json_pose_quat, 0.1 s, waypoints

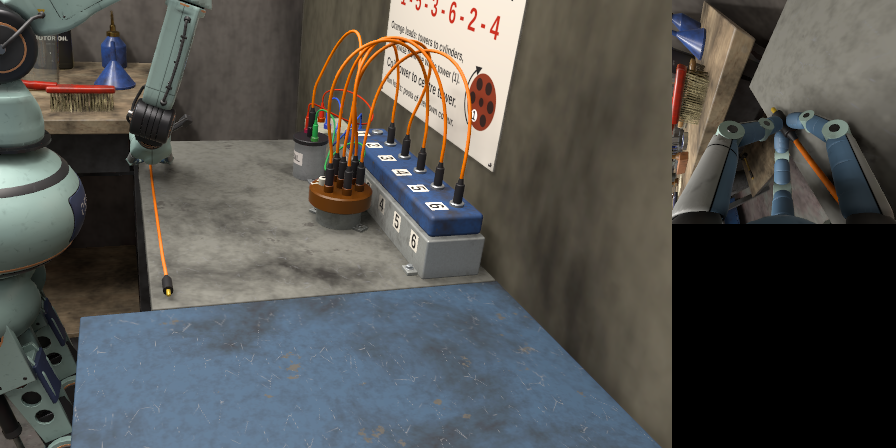R 244 282 15, -1 82 -57, 0 -57 -82, 9, tips 0 -10 144, 13 4 145, -14 4 145. Base. Camera 192 -1217 552, 30 86 -42, 95 -29 8
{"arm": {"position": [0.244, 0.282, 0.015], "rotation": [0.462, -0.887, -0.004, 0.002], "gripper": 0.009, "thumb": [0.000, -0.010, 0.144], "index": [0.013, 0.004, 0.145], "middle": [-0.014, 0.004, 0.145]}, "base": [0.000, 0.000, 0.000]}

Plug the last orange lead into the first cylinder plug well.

{"arm": {"position": [0.244, 0.282, 0.017], "rotation": [0.464, -0.886, -0.002, -0.005], "gripper": 0.000, "thumb": [0.000, -0.003, 0.141], "index": [-0.001, -0.001, 0.138], "middle": [0.000, -0.001, 0.137]}}
